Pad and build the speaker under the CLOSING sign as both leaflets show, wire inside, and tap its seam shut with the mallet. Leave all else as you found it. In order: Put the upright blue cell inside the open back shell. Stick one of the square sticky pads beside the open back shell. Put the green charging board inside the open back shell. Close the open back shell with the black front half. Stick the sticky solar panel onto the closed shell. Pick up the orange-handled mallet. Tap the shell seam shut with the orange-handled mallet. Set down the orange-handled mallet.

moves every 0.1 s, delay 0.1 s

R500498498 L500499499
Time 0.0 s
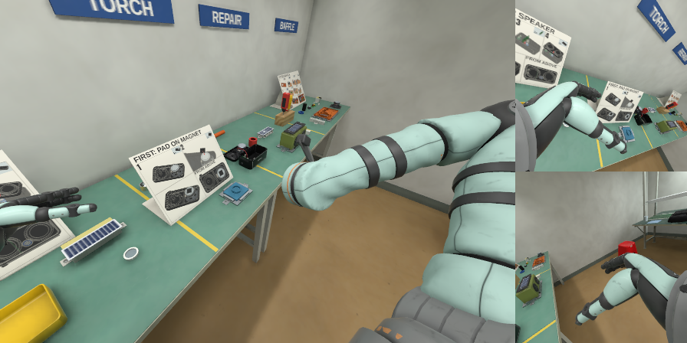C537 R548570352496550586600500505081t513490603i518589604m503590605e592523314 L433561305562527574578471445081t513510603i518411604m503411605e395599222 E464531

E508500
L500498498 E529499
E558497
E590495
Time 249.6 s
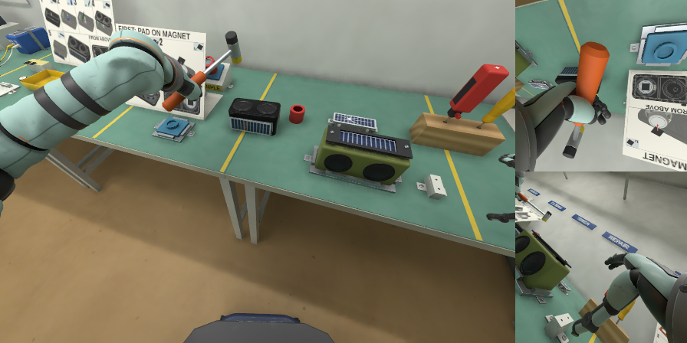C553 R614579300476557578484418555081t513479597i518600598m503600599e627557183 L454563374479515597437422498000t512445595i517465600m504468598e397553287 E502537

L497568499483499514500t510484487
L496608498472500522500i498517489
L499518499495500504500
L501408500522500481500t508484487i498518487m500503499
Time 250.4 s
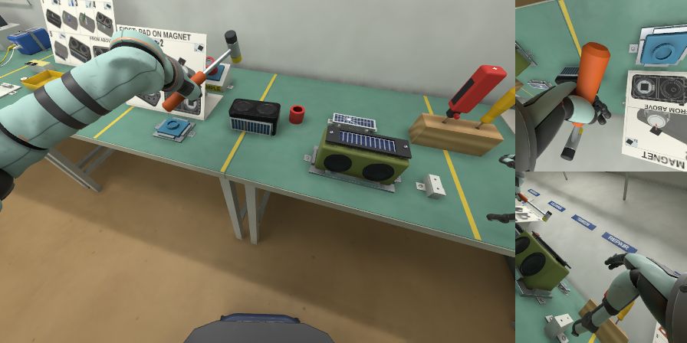C552 R614579300476557579484418555081t513479597i518600598m503600599e627557184 L454563375478515597438422498000t512445595i517466600m504468598e397553288 E502537

hold
hold
L508497495
L518498494500500499500
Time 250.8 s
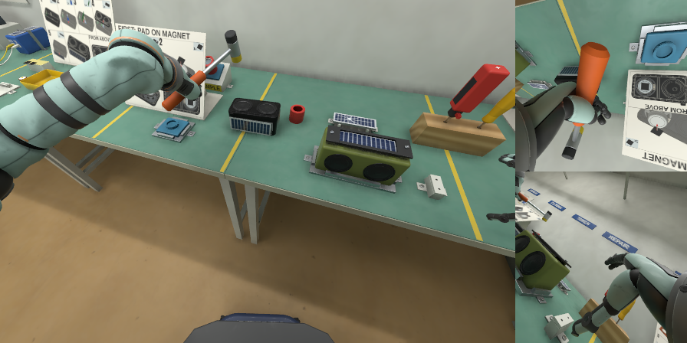C553 R614579300476557578484418555081t513479597i518600598m503600599e627557182 L454563375479515597438422498000t512445595i517466600m504468598e397553287 E502537

L527498494
L535498493499500500500
L538498491m500505497
L536498491t510485488
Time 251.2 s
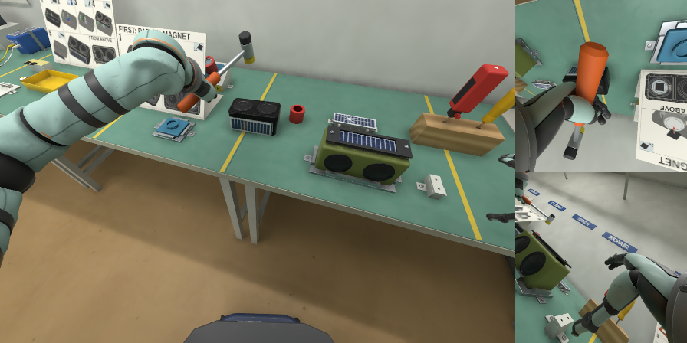C553 R614579300476557578484418555081t513479597i518600598m503600599e627557183 L466563373479516596438421499000t512445595i517466600m504468598e404553292 E502537

L531498492500500499500
L526498493
L517498495
L509498497500500499500
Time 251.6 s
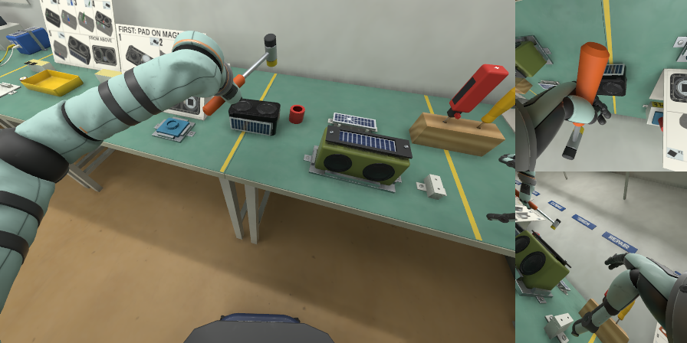C553 R614579300476557578484418555081t513479597i518600598m503600599e627557183 L480563370478516596438421500000t512445595i517466600m504468598e414552297 E502537

hold
L499509498497500502500m500505496
L498567497483500515500
L497607496474500523500
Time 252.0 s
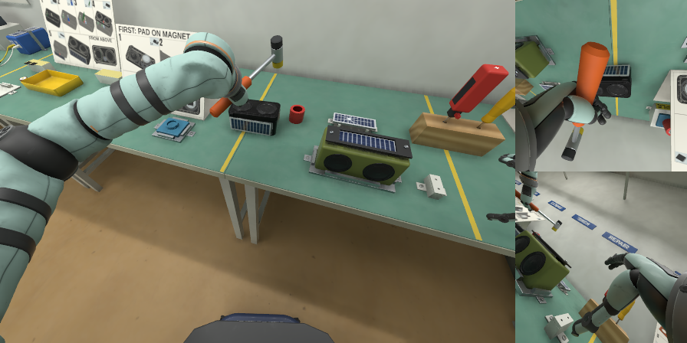C553 R614579300476557578484418555081t513479597i518600598m503600599e627557183 L483565369478518596440420501000t512445595i517466600m504468598e417553298 E502537

L499517499496500503500
L501409501522500480500t507485488i498518486m500502500
L499412497520500481500t509485488i498517488m500504498
L498463496509501492500
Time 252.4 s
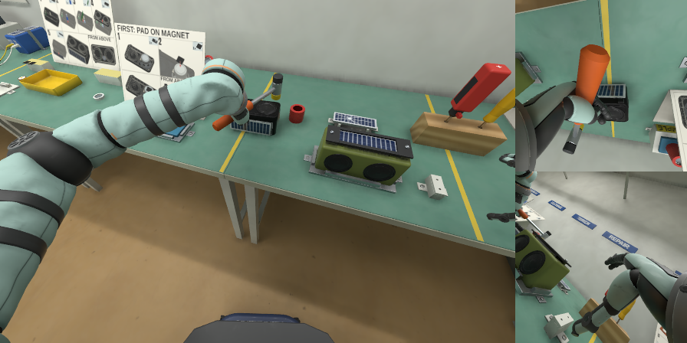C553 R614579300476558578484418555081t513479597i518600598m503600599e627557182 L483572369476522595444417505000t512445595i517466600m504468598e418554297 E502537

L500493500t507485489i498517488m500502499
Lt509485489i498516489m500504497
hold
hold
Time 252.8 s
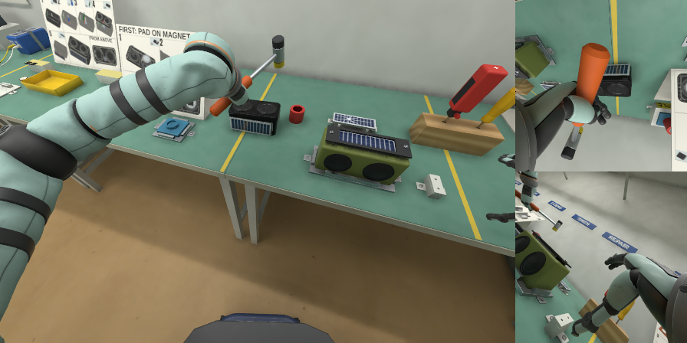C553 R614579300476557578484418555081t513479597i518600598m503600599e627557183 L483563369478517596439421500000t512445595i517466600m504468598e417552298 E502537

L496566496483499514500i498517488
L495614496471499525500
L499522499494500504500t507485488i498518486m500502499
L502410501521501480500
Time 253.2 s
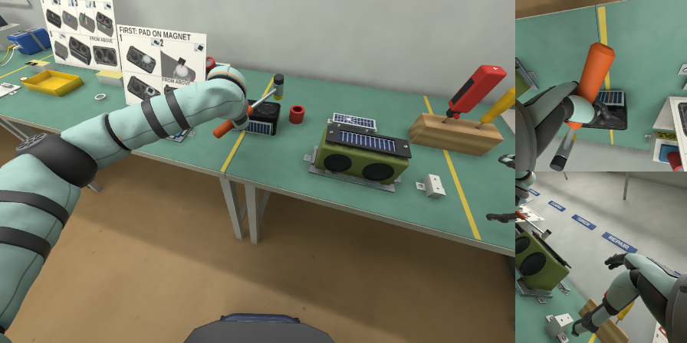C552 R614579300476557578484418555081t513479597i518600598m503600599e627557183 L482590369473533591455412518000t512445595i517466600m504468598e423559299 E502537

L499412497521500481500t509485488i498516488m500505497
L498464495509500492500t509486489i498515490
Lt507486489i498517488m500503499
L500499502t509486489i498515490m500505497
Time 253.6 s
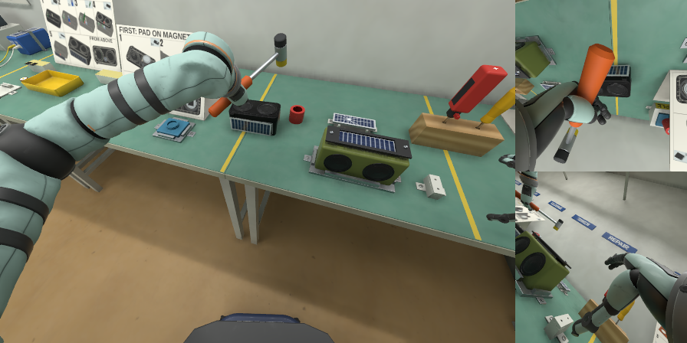C552 R614579300476557579484418555081t513479597i518600598m503600599e627557183 L483563369478517596439421500000t512445595i517467599m504468598e416552298 E502537

Li498516489m500505496
hold
hold
L495497500500500499500
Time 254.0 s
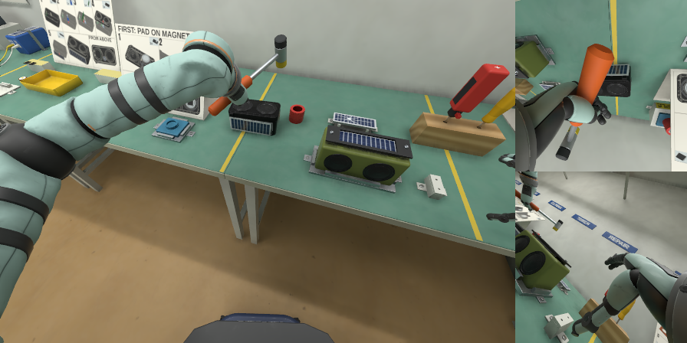C553 R614579300476557578484418555081t513479597i518600598m503600599e627557182 L483563369478517596439421500000t512445595i517466600m504468598e416551297 E502537

L492498503499500499500
hold
L498509499497500501500
L498567498484500515500
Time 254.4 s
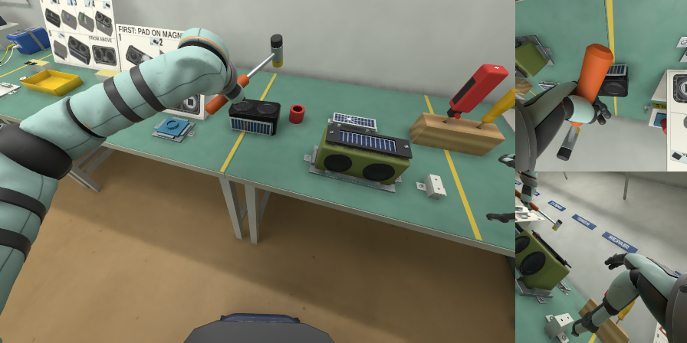C553 R614579300476557578484418555081t513479597i518600598m503600599e627557183 L481563370478518596439421501000t512445595i517466600m504468598e415551297 E502537

L497607497475500525500
L499518498496500504500
L501409500520500479500t506486489i498518486m500502499e478480496
L499413497519500480500t508486489i498516488m500504497
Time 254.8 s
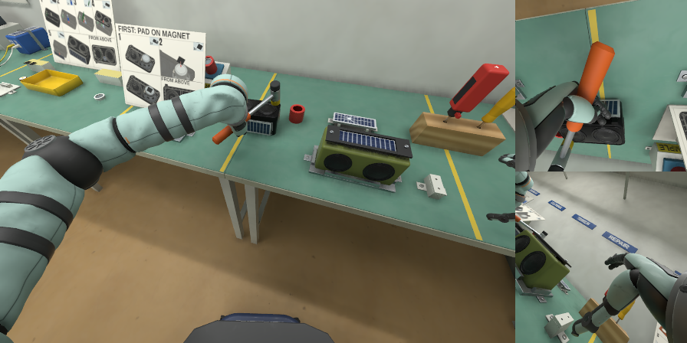C553 R614579300476558578484418555081t513479597i518600598m503600599e627557182 L480585370474530592453413515000t512445595i517466600m504468598e420556298 E502537

L498464496509500491500t508487490i498516489m500505497
Lt506486489i498517488m500503499
Lt508487490i498515490m500505497
L500498500i498516489
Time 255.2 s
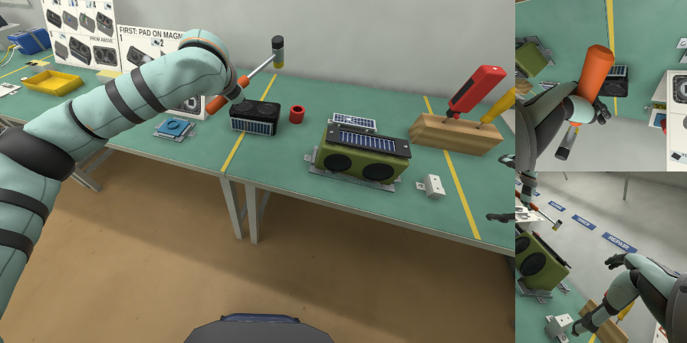C552 R614579301476557578484418555081t513479597i518600598m503600599e627557183 L481563371478518596439421501000t512444594i517466600m504468598e416552298 E502537

hold
L498496495
L496497487m500505496
L494498478
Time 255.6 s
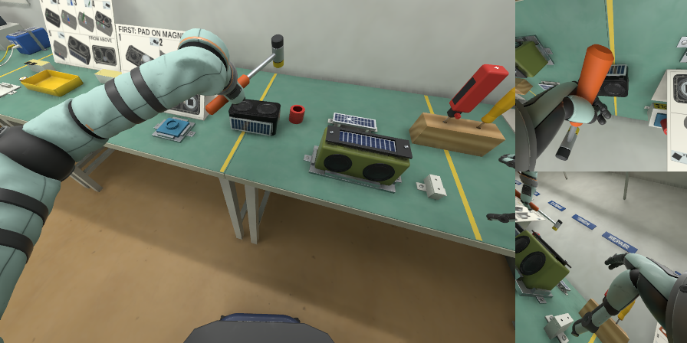C553 R614579300476557578484418555081t513479597i518600598m503600599e627557183 L481563370478518596439421501000t512444594i517466600m504468598e415552297 E502537

L493498474
L493498475
L495498484
L498509494497500502500
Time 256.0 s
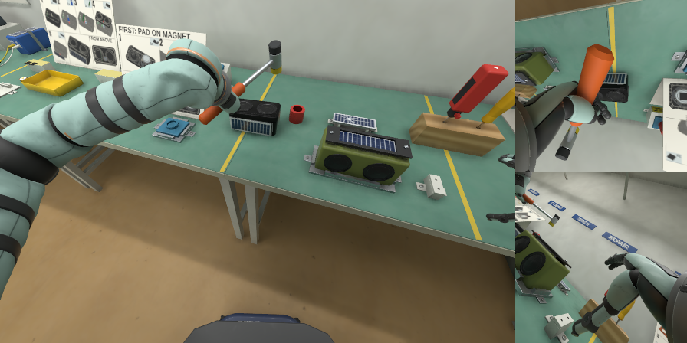C553 R614579300476557578484418555081t513479597i518600598m503600599e627557183 L478563360478518596439421501000t512444594i517466600m504468597e410552295 E502537

L498568498483500515500
L497607497474499524500
L499516499496500504500
L501408500521500479500t506487490i498518487m500502500
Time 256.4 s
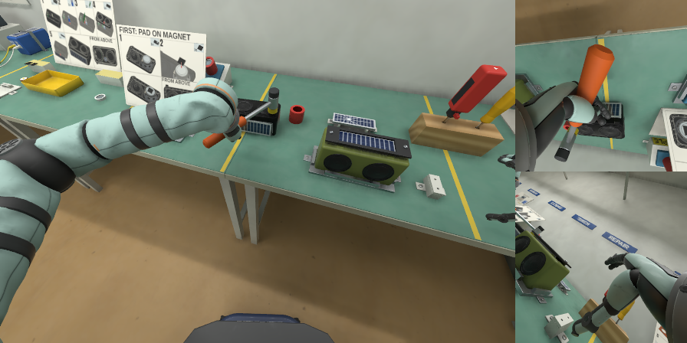C553 R614579301476557578484418555081t513479597i518600598m503600599e627557183 L477590359472533590456412519000t512445594i517466600m504469597e415559297 E502537

L499413497519500480500t508487490i498516488m500504497
L499464496508500491500t508488491i498516489m500505497
Lt506487490i498517487m500502499
Lt508487491i498515490m500505497
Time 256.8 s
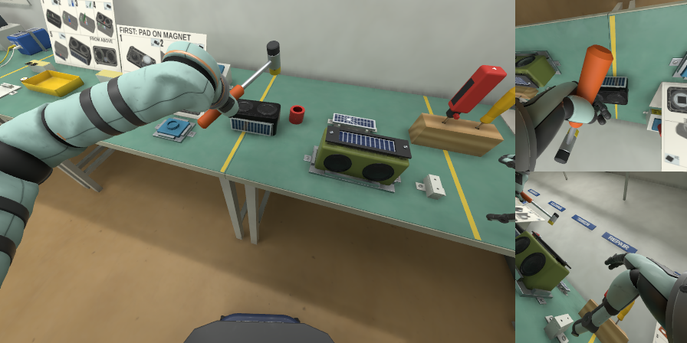C552 R614579301476557579484418555081t513479597i518600598m503600599e627557184 L478563359478519596439421501000t512444594i517467600m504468598e409551296 E502537

Li498515489
hold
L498508497498500502500t508487490
L498567496484500515500i498515490m500505496
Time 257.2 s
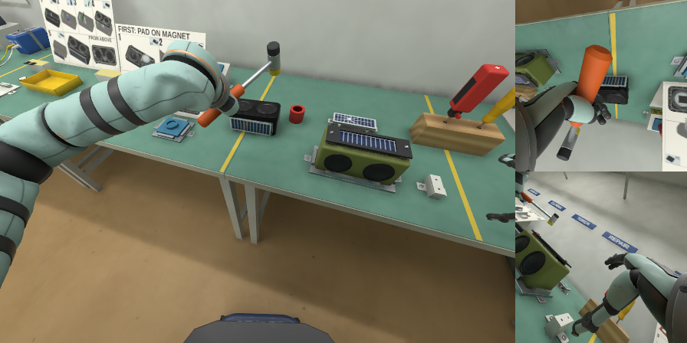C553 R614579300476557578484418555081t513479597i518600598m503600599e627557183 L478563359478519596439421501000t512445595i517467600m504468598e409551295 E502537

L498607495475500524500
L499517497496500504500
L501408500521500479500t506487490i498517487m500502500e479477495
L500412497520501480500t508487490i498516488m500504497
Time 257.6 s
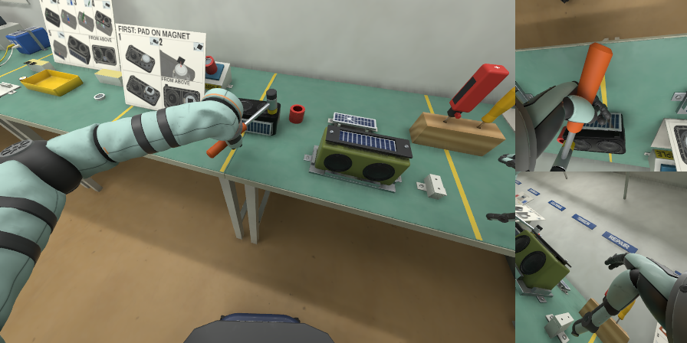C553 R614579300476558578484418555081t513479597i518600598m503600599e627557182 L478585358474530592453413515000t512444594i517466600m504469597e413556295 E502537

L499463496t508488491i498515489m500506496
L499493499502500498500t506487491i498516488m500502499
L500498501t508488491i499514490m500505497
hold
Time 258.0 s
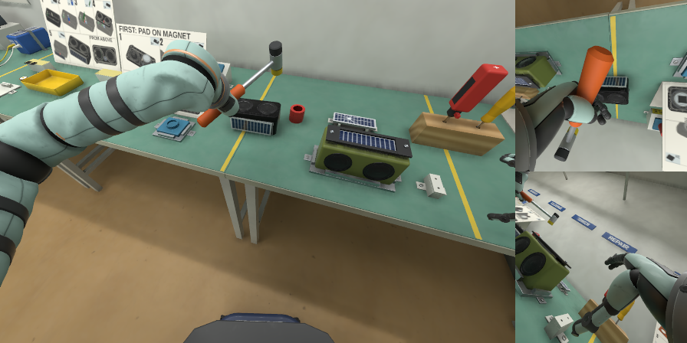C553 R614579300476557579484418555081t513479597i518600598m503600599e627557183 L478563358478518596439421501000t512444594i517467599m504468598e409551295 E502537

Lm500506496
L498508498498500501500
L497567500484500516500
L497608500474500526500
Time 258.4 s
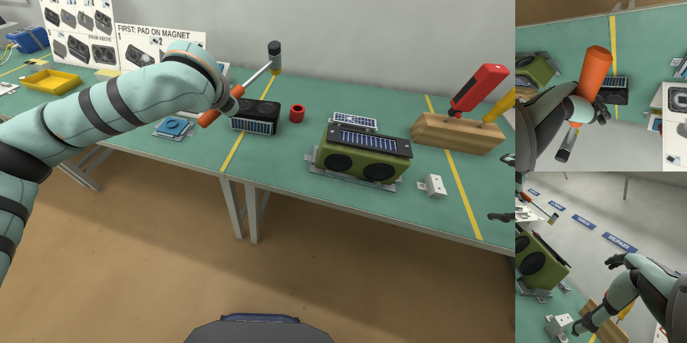C553 R614579300476557578484418555081t513479597i518600598m503600599e627557183 L478565358478519596440420502000t512444594i517467599m504469598e409551295 E502537

L499518501494500504500
L502410501520500479500t506487490i498516488m500502499
L500413497519500480500t508488491i499515490m500504497
L498465496508500491500i499514490m500506495
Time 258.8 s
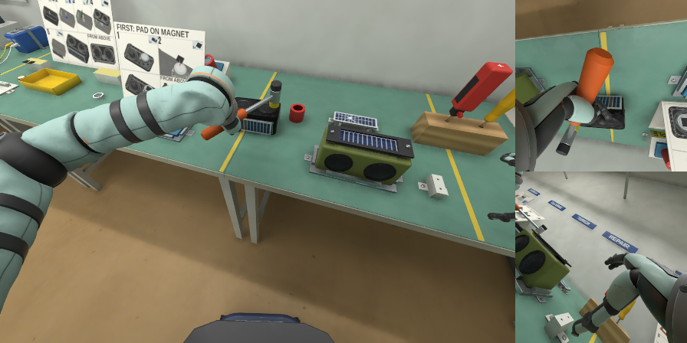C553 R614579300476558578484418555081t513479597i518600598m503600599e627556181 L478571358476524594445417507000t512444594i517467599m504468598e411552294 E502537

L499494500t505488491i498516488m500502499
Lt508488491i499515489m500505496
Li499514490
hold
